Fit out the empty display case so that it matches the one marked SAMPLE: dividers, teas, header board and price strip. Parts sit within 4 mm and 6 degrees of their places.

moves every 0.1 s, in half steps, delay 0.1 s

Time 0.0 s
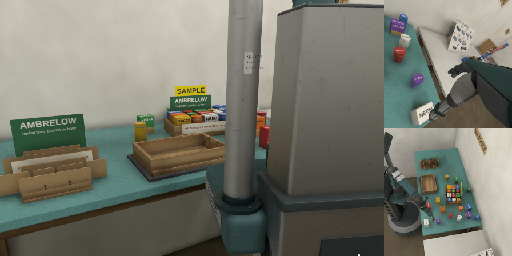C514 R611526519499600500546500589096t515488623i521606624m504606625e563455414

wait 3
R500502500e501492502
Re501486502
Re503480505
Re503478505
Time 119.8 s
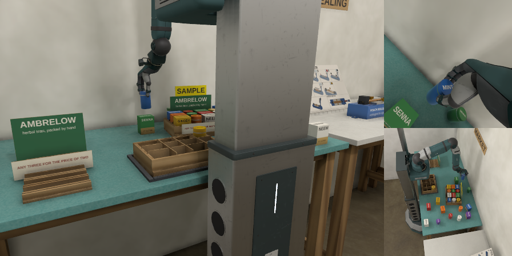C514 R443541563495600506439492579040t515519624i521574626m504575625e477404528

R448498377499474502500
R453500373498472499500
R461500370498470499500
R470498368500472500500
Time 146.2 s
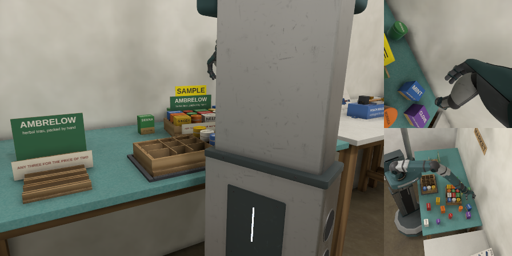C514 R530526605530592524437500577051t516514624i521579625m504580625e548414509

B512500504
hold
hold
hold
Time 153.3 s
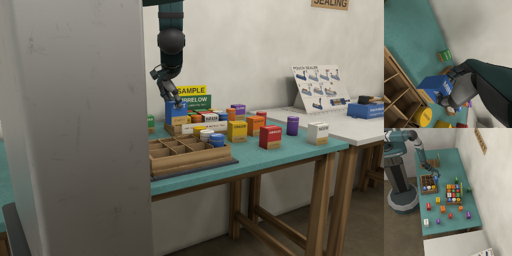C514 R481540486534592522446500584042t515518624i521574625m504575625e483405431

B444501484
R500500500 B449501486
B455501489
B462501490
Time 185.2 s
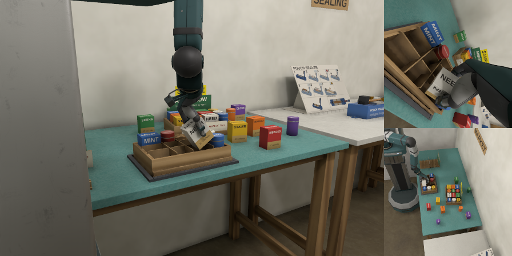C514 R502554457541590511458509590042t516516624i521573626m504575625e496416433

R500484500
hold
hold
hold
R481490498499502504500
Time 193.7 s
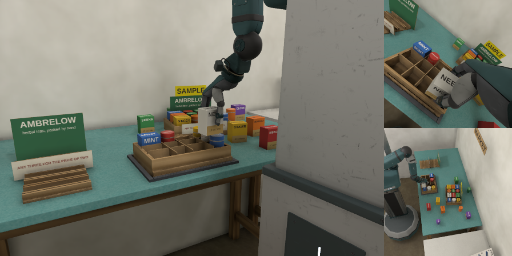C514 R516548463492598484448509585042t515517624i521573626m504575625e541406446

R499500499 B550498470
R500500500 B540499477
B526499486
R495500496
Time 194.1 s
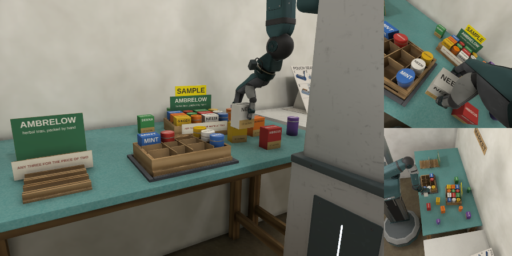C514 R542548480490598485455509589042t515517624i521573626m504575625e565406460

hold
hold
hold
hold
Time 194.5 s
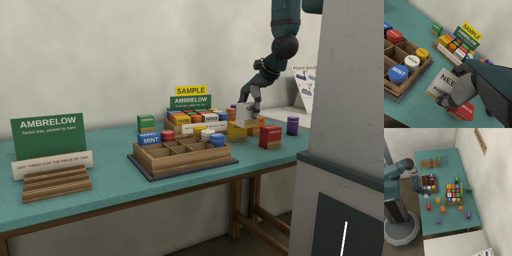C514 R544548481491598485456509589042t515517624i521573626m504575625e568406462

hold
hold
hold
hold
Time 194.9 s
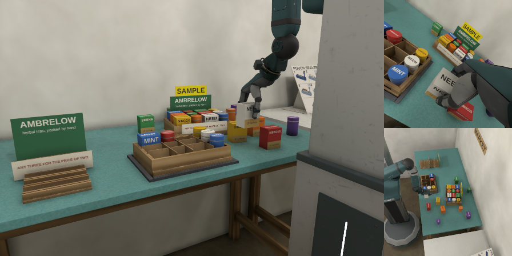C514 R544548482490598485456509589042t515517624i521573626m504575625e568406462

R502504501
R501526498
R500550497
R498572499
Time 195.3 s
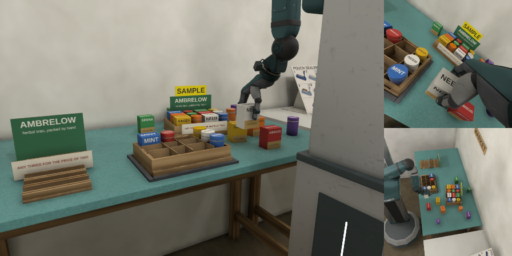C514 R544550482490598485456509589042t515517624i521573626m504575625e568408463

R498580499
R501568498500498500500
R501546498
R501524498500500500500
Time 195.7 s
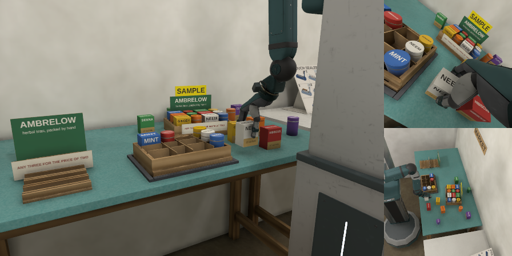C514 R544565481491598485456510589042t515517624i521573626m504575625e566423465

hold
hold
hold
R502508501
R502516501
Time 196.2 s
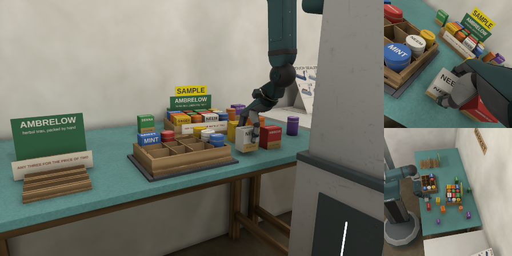C514 R544568481491598485456510589042t515517624i521573626m504575625e565426465

R500518500
R500516500
hold
hold
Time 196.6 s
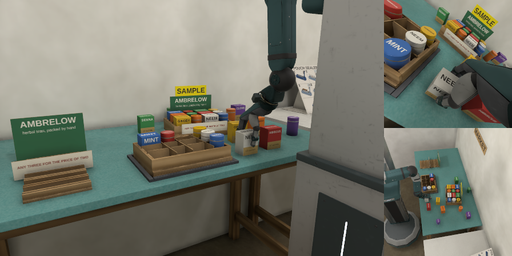C514 R544572481491598485456510589042t515517624i521573626m504575625e565429465

hold
hold
R501474498
R501446498
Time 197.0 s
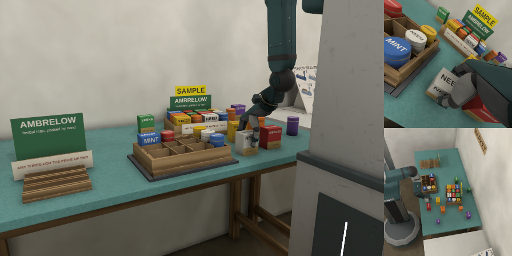C514 R544572481491598485456510589042t515517624i521573626m504575625e565430465

R500412500
R505396504498502499500
R532408521498510499500
R563436540500518500500
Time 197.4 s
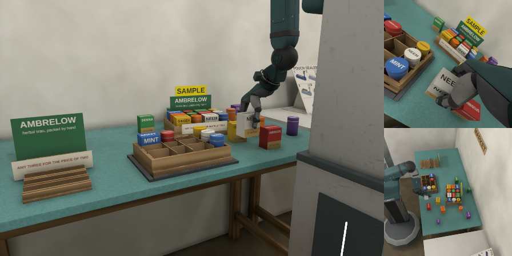C514 R545553482491598485457510590042t515517624i521573626m504575625e567414464

R588468557500526500500
R601490565500530500500
R607502568500532500500
R606502566500530500500
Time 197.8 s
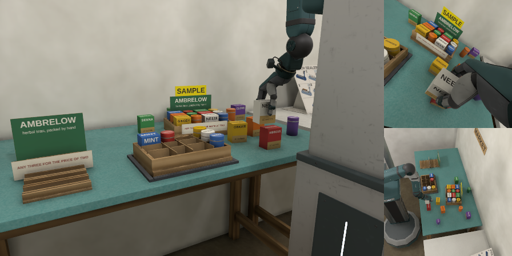C514 R563547494488598487475510596042t515517624i521573626m504575625e580405470

R598502560500528500500
R586502553501524498500
R566502540501516498500
R544500528501510498500
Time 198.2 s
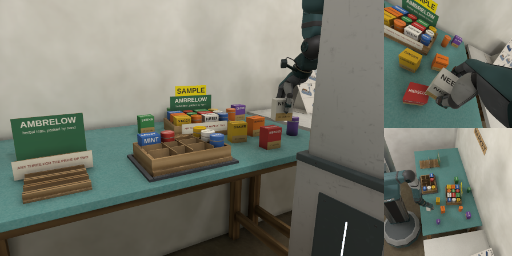C514 R581548506486598489494510599042t515517624i521573626m504575625e595406477

R524500514500506500500
hold
hold
hold
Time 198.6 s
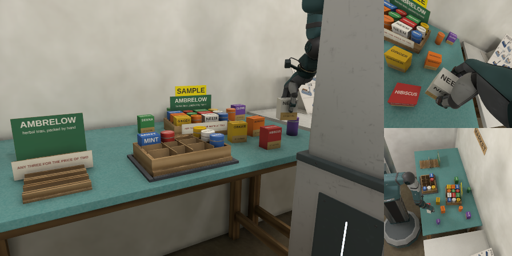C514 R586548508485598490497510599042t515517624i521573626m504575625e599406478

B499500501
B494500508
B484500522
B472499537
R493498496 B461499546
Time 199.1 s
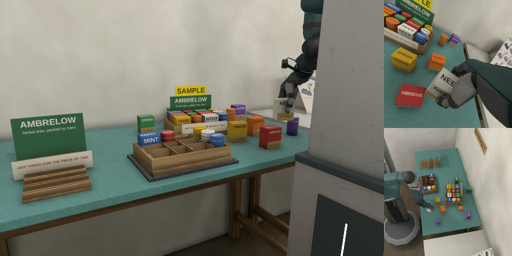C514 R579548506486598489493510599042t515517624i521573626m504575625e594406476

R496498496 B454498555
B449498563
B448498568
B449498566
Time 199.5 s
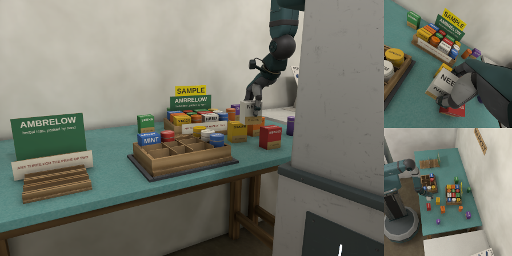C514 R544548489488598487476510597042t515517624i521573626m504575625e564406462

B454498563
B461499552
B471500539
B483500524
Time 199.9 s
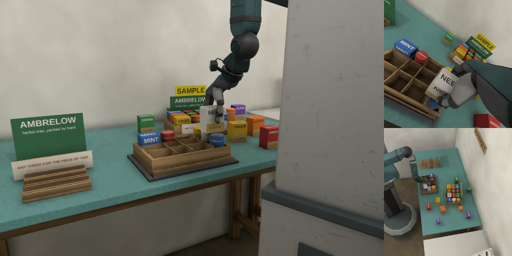C514 R511548464491598485459510591042t515517624i521573626m504575625e536406442

hold
R504500504
R504500503
hold
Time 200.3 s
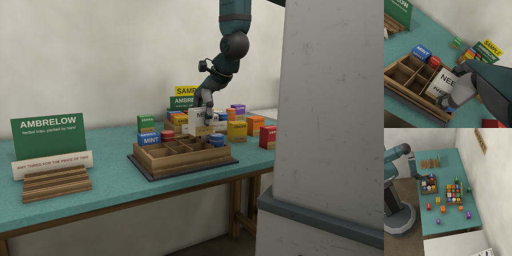C514 R505548459491598485456510589042t515517624i521573626m504575625e530406437

hold
hold
hold
hold
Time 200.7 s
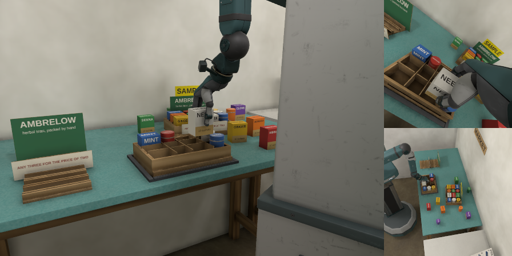C514 R505548459491598485455510589042t515517624i521573626m504575625e530406437

hold
R521496510500506500500
R546494526500512500500
R577498542500522500500
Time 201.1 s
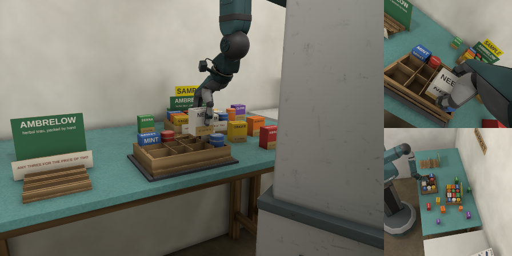C514 R506548459491598485457510590042t515517624i521573626m504575625e531406438

R597504552500528500500
R609506558500530500500
R610508559500530500500
R601506555500528500500
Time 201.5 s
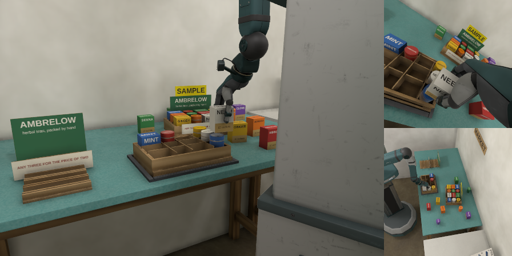C514 R524548470488598487474510596042t515517624i521573626m504575625e543406446

R588506548500524500500
R567504536502518499500
R547502523502512499500
R526500512
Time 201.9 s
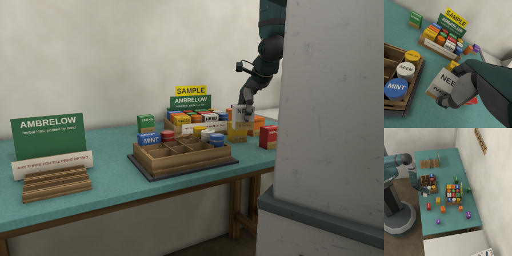C514 R541549479486598489491510599042t515517624i521573626m504575625e556407452

hold
hold
hold
R503524501
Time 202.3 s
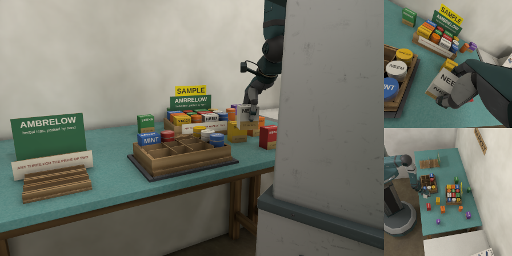C514 R544549481486598490494509599042t515517624i521573626m504575625e559407453

R502550499499500498500
R502570499
R502574499499498498500
R502562499
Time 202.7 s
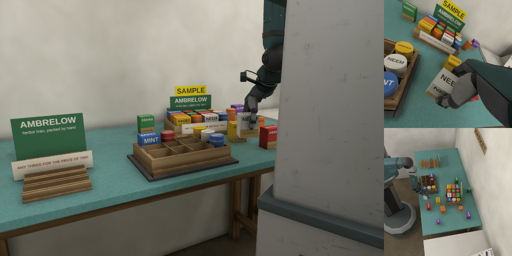C514 R545558481487598489493510599042t515517624i521573626m504575625e558416455

R502542499
R502520499
hold
R500500500
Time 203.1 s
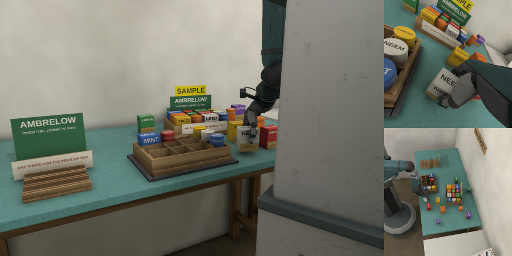C514 R545568481487599489493510599042t515517624i521573626m504575625e558426456

hold
hold
R500508500
R498516501
R499518498
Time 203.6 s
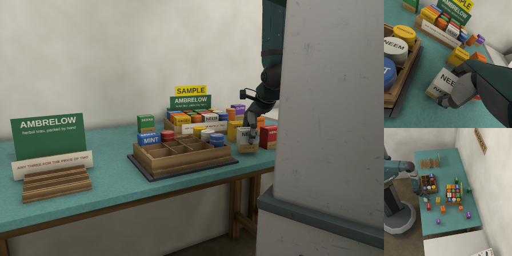C514 R545569481487599489493510599042t515517624i521573626m504575625e558426456

R500514500
R500508500
hold
hold
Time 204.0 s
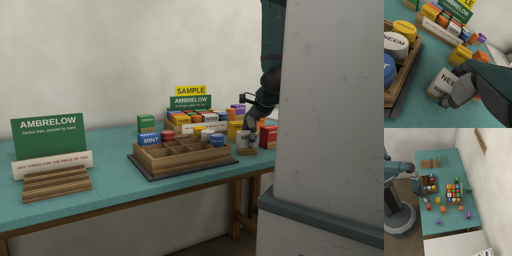C514 R545572481487599489493510599043t515516624i521574626m504575625e558429456

Rt500506499i500495499m500499500
Rt500502500i500498500m500499500
Rt500499500i500501500m500501500
Rt500497500i500503500m500503500
Rt500496500i500504500m500504500
hold
Rt500499500i500504500
Rt500501500m500501500
R500496500
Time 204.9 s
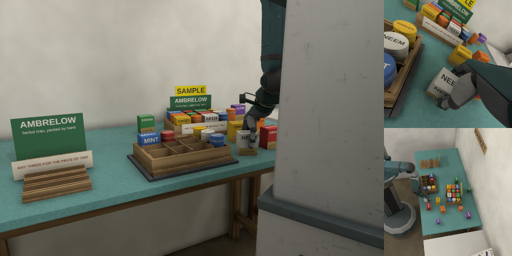C514 R545572481487599489493510599051t515512624i521578626m504579625e558430456

R500472500
R500446500
R500422500503500501500
R499416498
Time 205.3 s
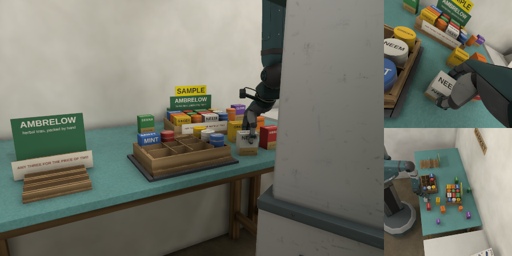C514 R545566481487599489493510599051t515514624i521580626m504580625e558424456

R496438496510496502500
R489470492519492502500
R492492493
R496498497504498500500
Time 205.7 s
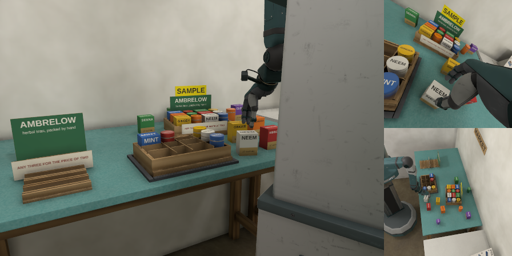C514 R544554480486599496490502599051t515514624i521580626m504580625e558413454

hold
hold
R500524500t500497500i500503500m500503500
R500546500502500499500
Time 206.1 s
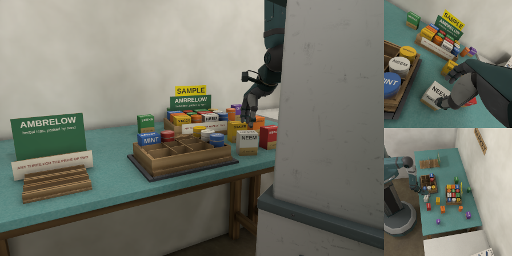C514 R543554480486599498489500599051t515514624i521580626m504580625e557414454

R500550500
R500540500
R499522498500500500500
R500508500
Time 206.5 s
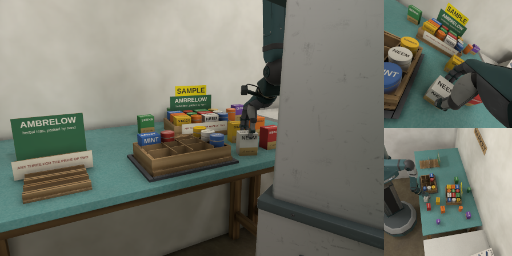C514 R543563480486599498488500599057t515511624i521583626m504582625e557423455

hold
R502500499
Rt500506500i500495500m500495500
Ri500490500
Ri500494500m500495500
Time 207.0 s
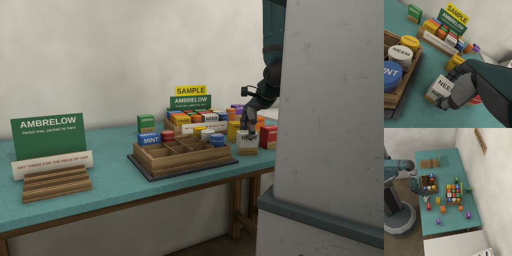C514 R543564480486599498488500599052t515513624i521580626m504580625e557424456

Rt500504500i500494499m500495500
Rt500504500i500498499m500495500
Rt500502500i500497500m500501500
Rt501506499i500495499m500501499
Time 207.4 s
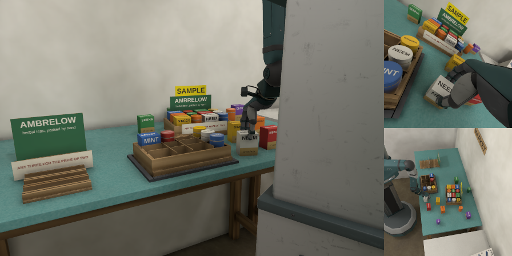C514 R543564480486599498488500599044t515516624i521575625m504575625e557424456

Rt501507499i500494499m500500499
R500496500t501508499i500493499m500497500
R500474500
R500446500m500498500
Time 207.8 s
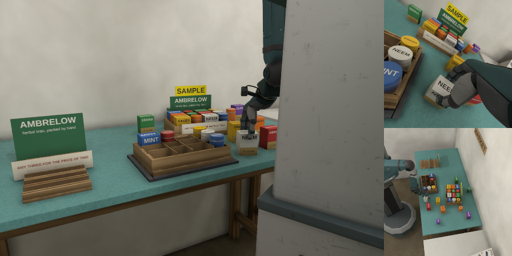C514 R543563480486599498488500599042t515517624i521574625m504575625e557424456

R500414500
R494396496500498500500
R464410482500490500500
R432440467500482500500
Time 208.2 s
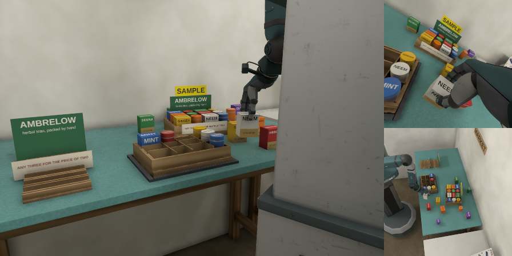C514 R542545479486599499487500599042t515517624i521573625m504575625e557408452

R416472461500476500500
R417492463500476500500
R434500470500482500500
R454502478498488501500
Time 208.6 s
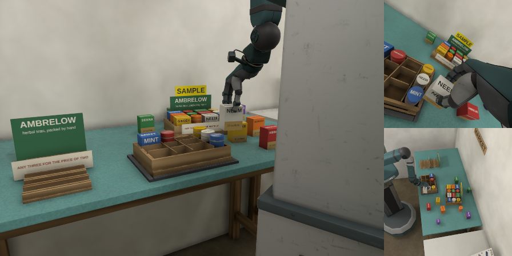C514 R526540472487599497472500596042t515517624i521573625m504575625e547400446

R475500486
R490500494500498500500
hold
hold
